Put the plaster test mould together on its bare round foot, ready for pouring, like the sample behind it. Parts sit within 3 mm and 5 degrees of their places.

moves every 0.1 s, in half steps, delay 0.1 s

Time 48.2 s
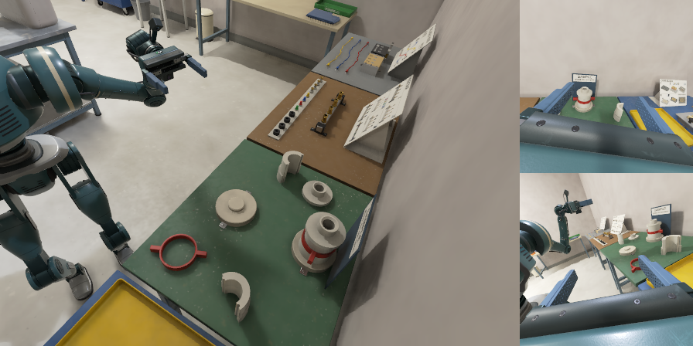C547 R369633310575507566566508425110e280673311 L467589408572507431430506429110e415649483

hold
B500501500
B501503500
B502507501
B504511501
B505515501
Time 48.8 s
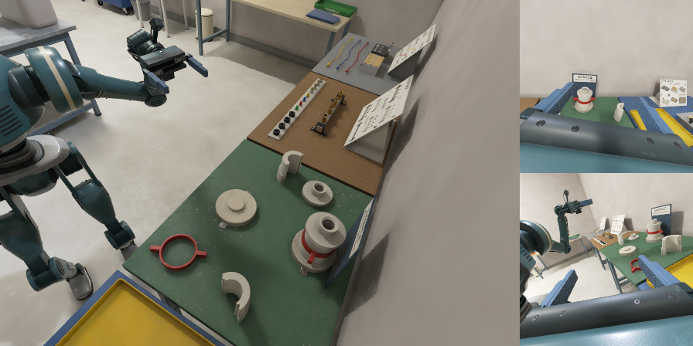C547 R370633310575507566566508425110e282673312 L468589408572507431430506429110e416649483

B506519501
B507522502
B508525503
B509527503
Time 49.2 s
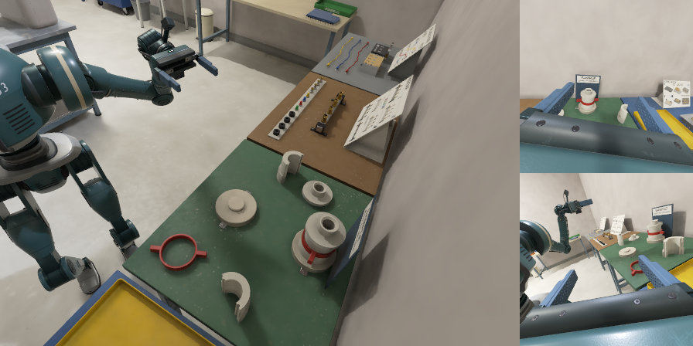C547 R378633314574507566566508425110e289673314 L476589412572507431431506428110e423649487

B510530503
B511533502
B512535503
B512537503
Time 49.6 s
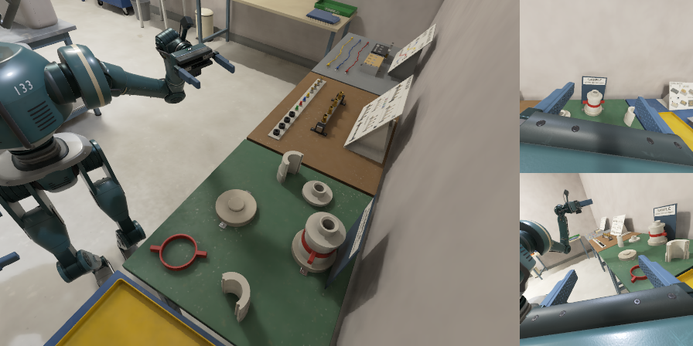C547 R393633320574507567567508426110e306673321 L489589419573507432431506428110e438649494

B512538504
B513539503
B513540503
B513541503
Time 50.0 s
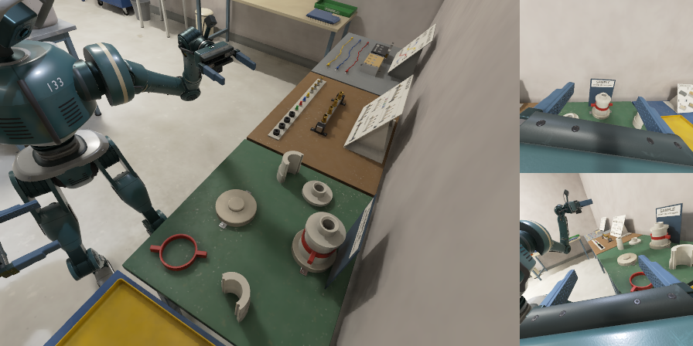C547 R407633326573507568567508427110e318673325 L503589426573507432432506427110e448649500

B513541504
B514540504
B514540504
B513539503
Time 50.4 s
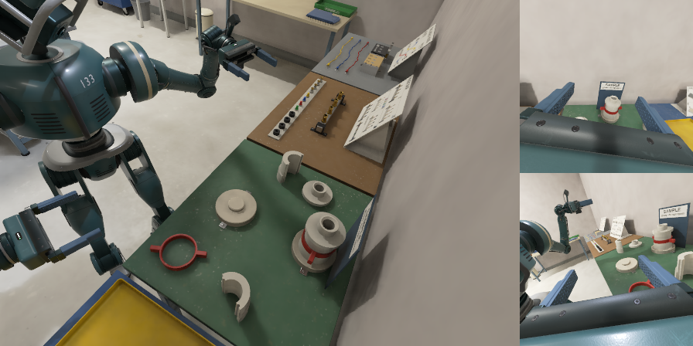C547 R424633334572507569568508427110e335673332 L519589435574507433433506426110e464649508

B512538503
B512537503
B511535503
B511532503
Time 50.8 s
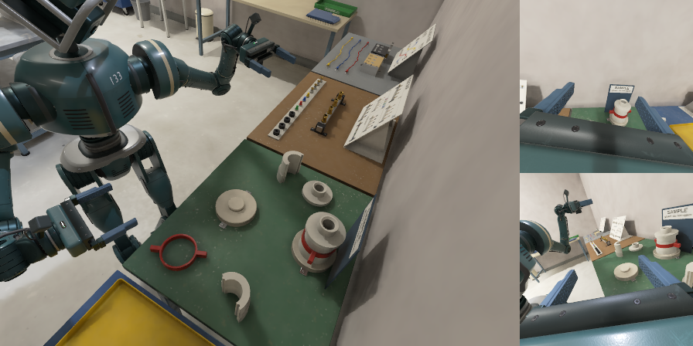C547 R440633341572507569569508428110e351673339 L534589443574507434433506426110e479649516

B510530503
B509527503
B508524502
B507521502
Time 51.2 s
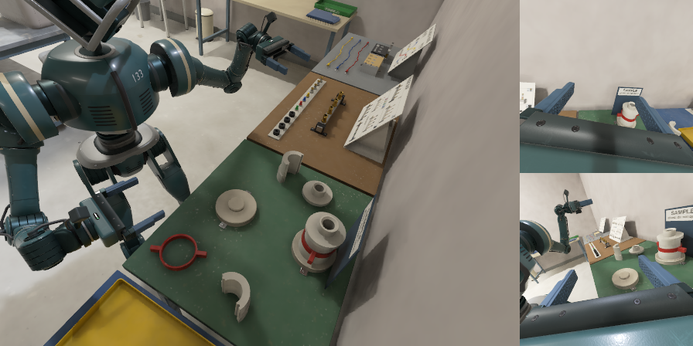C547 R453633347571507570569508428110e364673344 L546589450575507434434506425110e490649522

B506518501
B504515501
B503511501
B502507501
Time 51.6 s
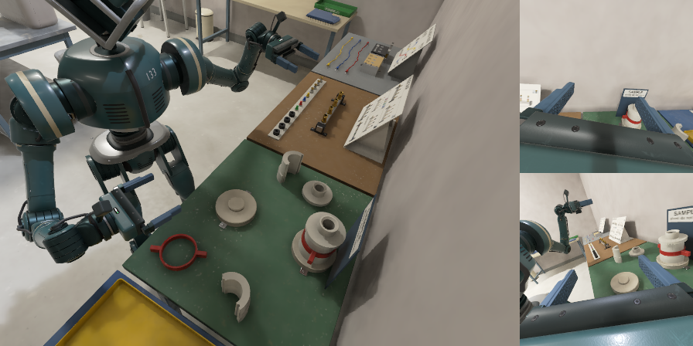C547 R461633351571507570570508429110e372673347 L554589454575507435434506425110e497649526

hold
hold
hold
hold
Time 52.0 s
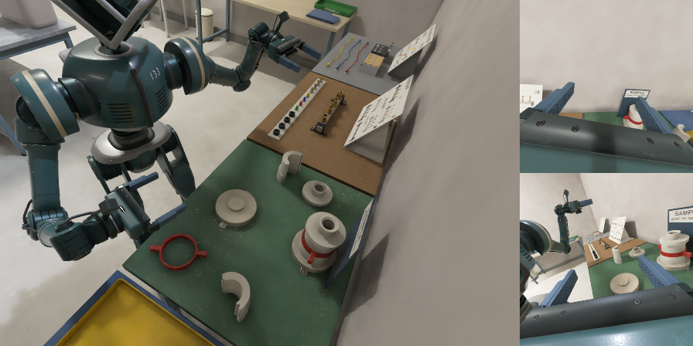C547 R463633352571507570570508429110e374673348 L555589455575507435434506425110e499649527

hold
E494500
E473500
E443500
E415499
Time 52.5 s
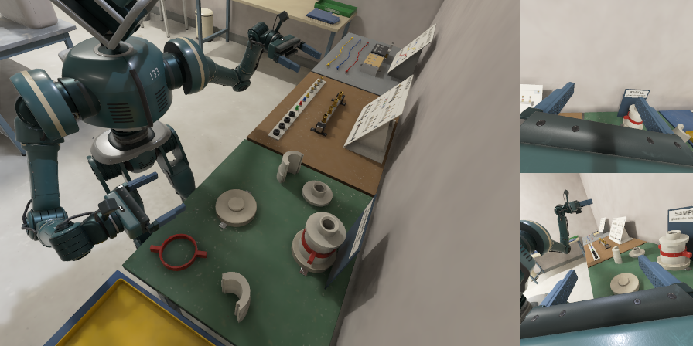C547 R463633352571507570570508429110e374673348 L555589455575507435434506425110e498649527

E404499
E415499
E445500
hold
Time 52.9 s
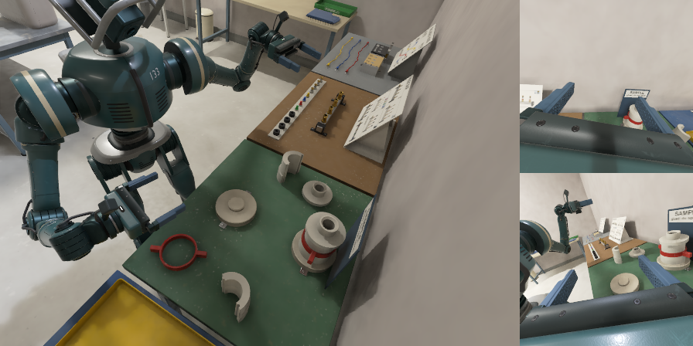C547 R463633352571507570570508429110e374673348 L555589455575507435434506425110e499649527

hold
hold
hold
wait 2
R507504496499502505460 L501512497505502501460
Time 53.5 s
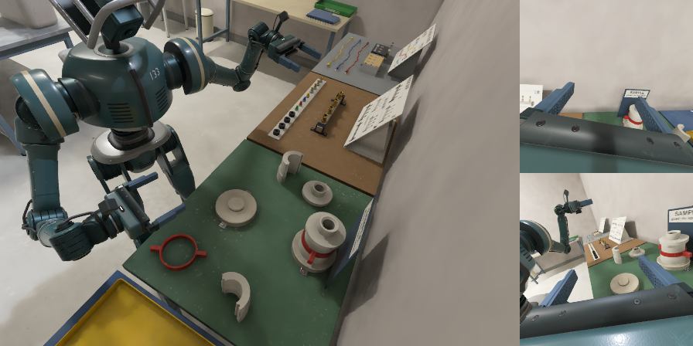C547 R463633352571507570570508429110e374673348 L555589455575507435434506425110e499649527

R515510489497506511460 L500526493514506504460
R524520481495510519460 L500544488522510506460
R530526476493514527460 L500556484530514508460
R535528473493514532460 L499566482533516509460
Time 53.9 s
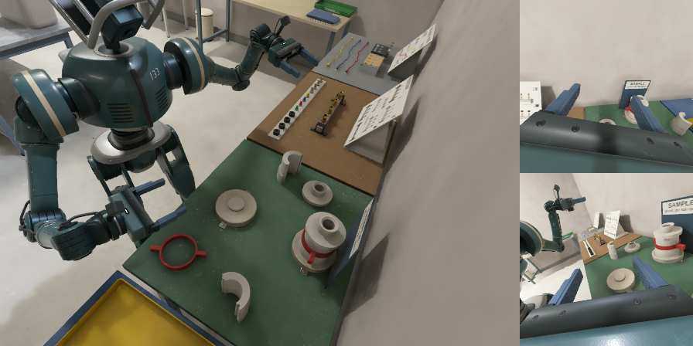C547 R467636349573519565564515424081e374670344 L555597453571519432429514431081e498648528

R538530471491516533465 L499570482536516509465
R538532471491516533500 L499570482536516509500
R536532470491516533500 L500568484536518509500
R536532470491516533500 L498570485536518509500
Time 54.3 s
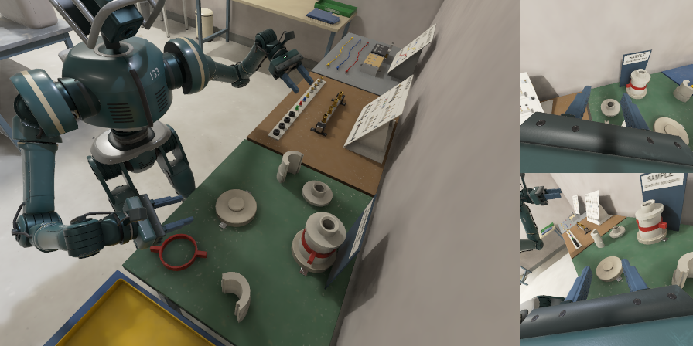C547 R474642344573537557552523418049e377665339 L555609450562538431422524443050e498646530

R536530470490518534500 L498570485536516509500
R536530470490518534500 L498570485536516509500e512458512
R533530469491518533500 L499566487536516509500e515456510
R535530468492520530500 L499566487534520510500
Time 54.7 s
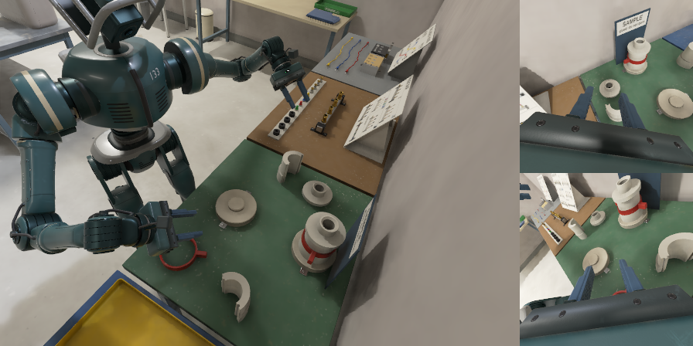C547 R481648337568558545536528411046e383658334 L555624447550559437414531460046e499640532

R535528468488522528500 L498566485530524512500
R535528468486526524500 L495568484524526514500
R535526468487528521500e536484498 L495566484522528515500
R535528468486528520500e538486501 L495564484521530516500
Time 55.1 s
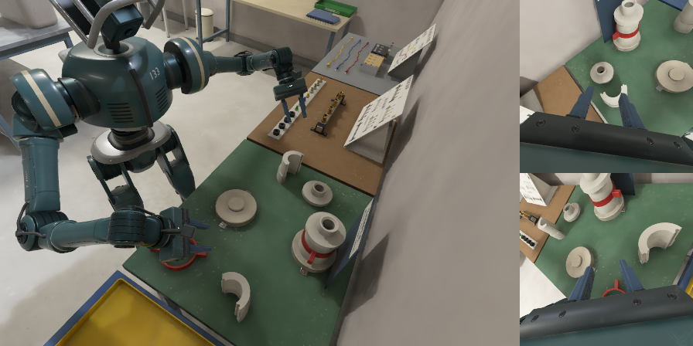C547 R488654331561574529515525404046e391651331 L554638443534575444406529482046e503633532

R535528465484528521500 L496564486521532516500
R535528465484528521500 L495564487521532516500
R535526468486530520500 L495564487521530516500
R532528467486530520500 L495564487521530513500
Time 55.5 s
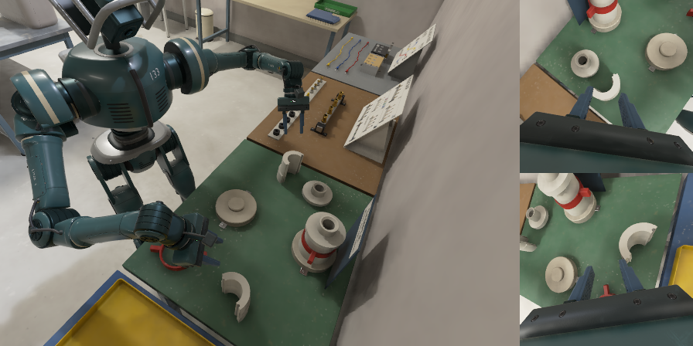C547 R496660324553584509492516402046e399648331 L553651440512586451402519508046e508624530

R530528469486528520500 L496562489520530514500
R528526472486526520500 L497558490520528514500
R524524477488522516500 L498552489517524513500
R518524483491516512500 L498540492512520509500
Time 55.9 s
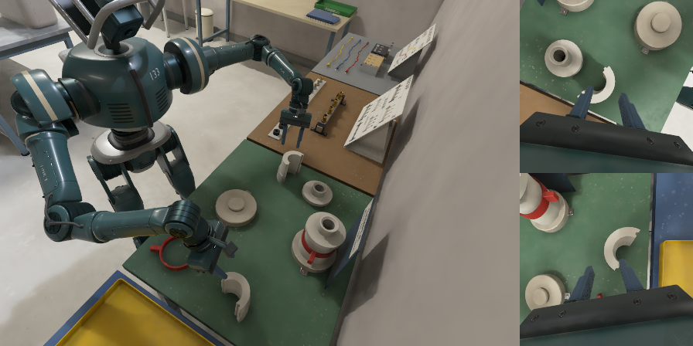C547 R502666318541591491471504404046e409643333 L553664438494593464405506530046e516610524

R513522490495510507500 L497526495508514507500
R507512496 L499514498
hold
L500500500500500500500
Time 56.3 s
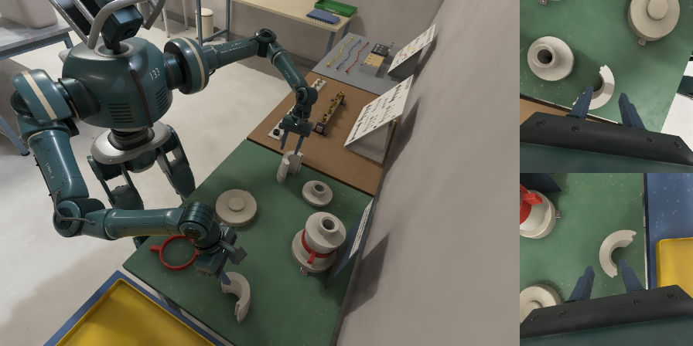C547 R504669316536592486465500406046e414641335 L552669437487594469407500538046e521602517

hold
R500504500
R504518500
R510536497498500501500
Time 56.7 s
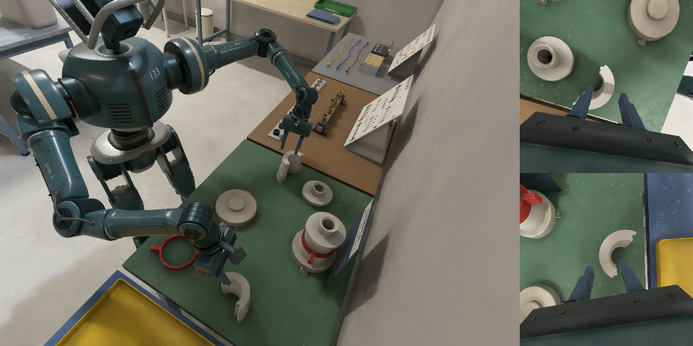C547 R504670316536592486466500406046e413641335 L552669437487594469408500538046e521602517

R518552494
R521558492
R519552493
R516538495
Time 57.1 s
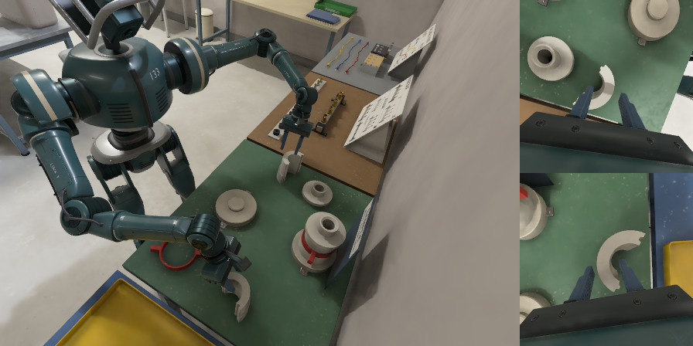C547 R508680314535592486466499406046e415643338 L552669437487594469407500538046e521602517

R508520498
hold
hold
hold
R502500499
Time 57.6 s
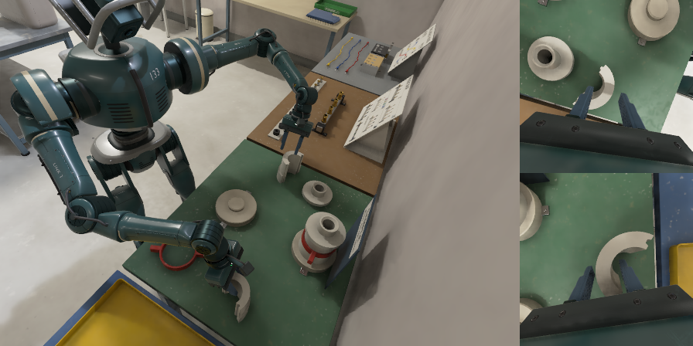C547 R509684314535592486466499406046e417643339 L552669437487594469408500538046e521602517

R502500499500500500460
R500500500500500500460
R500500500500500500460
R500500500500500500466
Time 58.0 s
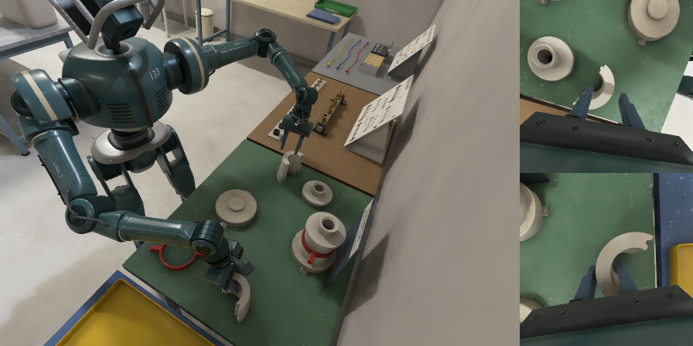C547 R509684314535592486466499406030e417643339 L552669437487594469407500538046e521602517

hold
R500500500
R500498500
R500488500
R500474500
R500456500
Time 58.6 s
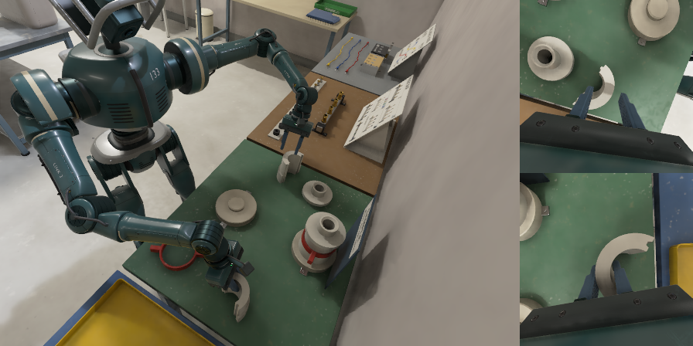C547 R509684314535593486466499406025e417643339 L552669437487594469407500538046e521602517

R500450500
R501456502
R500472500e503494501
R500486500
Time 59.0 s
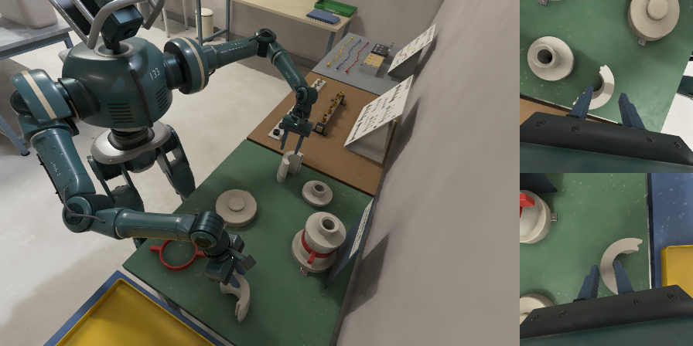C547 R509675314535592485466498406027e418639338 L552669437487594469407500538046e521602517

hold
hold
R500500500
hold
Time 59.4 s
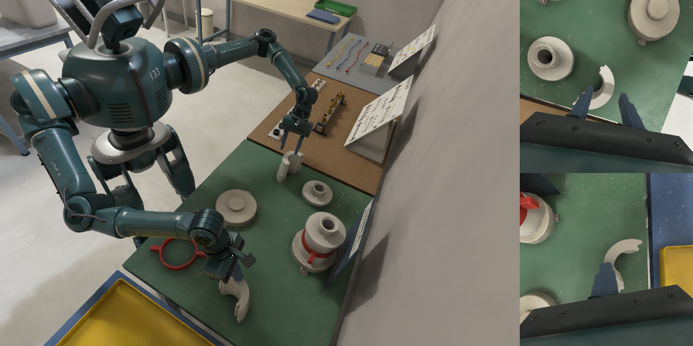C547 R509673314535592486466499406000e418639338 L552669437487594469408500538046e521601517

hold
R500500500500500500540
R500500500500500500540
R500500500500500500540
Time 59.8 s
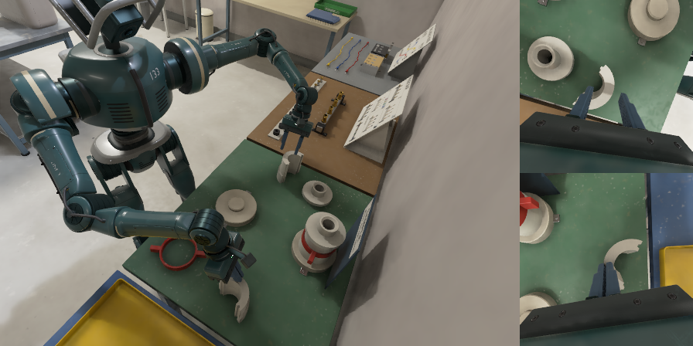C547 R509673314536592486466499406007e418639338 L552669437487594469408500538046e521601517

R500500500500500500535
hold
hold
hold
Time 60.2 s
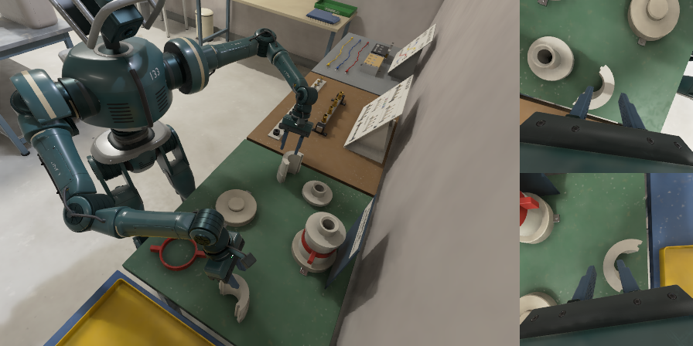C547 R509673314536592486466499406043e418639338 L552669437487594469408500538046e521601517

hold
R500506500
R499518498500496500500
R496532498500494500500
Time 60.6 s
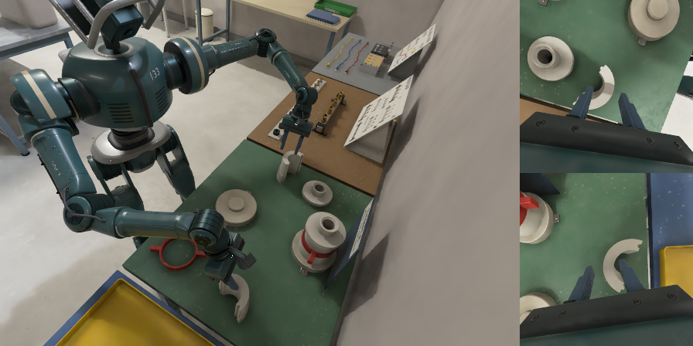C547 R509674314536592486466499406046e418640338 L552669437487594469408500538046e521601517

R494540497500492500500
R495542499500492500500
R496536498500494500500
R499526498500496500500
